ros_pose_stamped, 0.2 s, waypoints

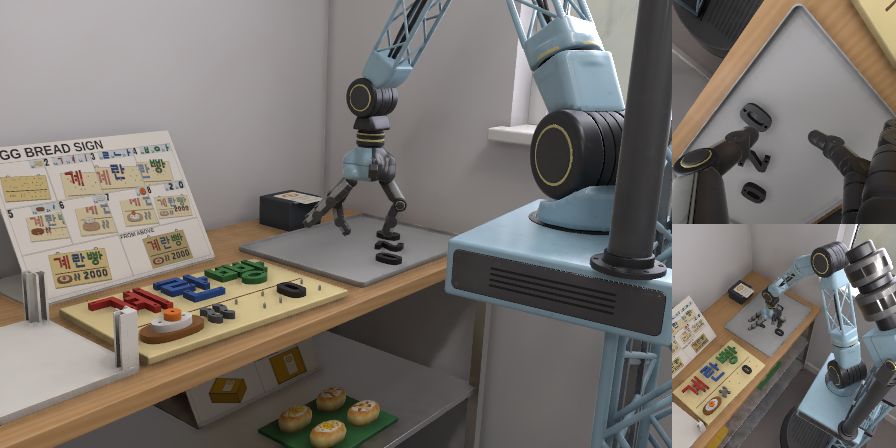R 570 -184 81, -1 1 -100, 82 57 0, 66, tips 0 -46 176, 30 125 157, 0 43 178, -30 123 158. Camera -266 1140 490, 55 -80 -25, -82 -58 3
pose: {position: {x: 0.5696, y: -0.1839, z: 0.0813}, orientation: {x: -0.465, y: -0.885, z: -0.004, w: 0.005}}
gripper: {position: 0.0663}
thumb: {thumb_x: 0.0000, thumb_y: -0.0462, thumb_z: 0.1761}
index: {index_x: 0.0303, index_y: 0.1246, index_z: 0.1571}
middle: {middle_x: 0.0000, middle_y: 0.0435, middle_z: 0.1782}
ring: {ring_x: -0.0303, ring_y: 0.1232, ring_z: 0.1584}

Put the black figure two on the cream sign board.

pose: {position: {x: 0.5753, y: -0.2481, z: 0.0786}, orientation: {x: -0.542, y: -0.840, z: 0.000, w: 0.001}}
gripper: {position: 0.0672}
thumb: {thumb_x: 0.0000, thumb_y: -0.0466, thumb_z: 0.1761}
index: {index_x: 0.0303, index_y: 0.1239, index_z: 0.1575}
middle: {middle_x: 0.0000, middle_y: 0.0439, middle_z: 0.1782}
ring: {ring_x: -0.0303, ring_y: 0.1249, ring_z: 0.1574}
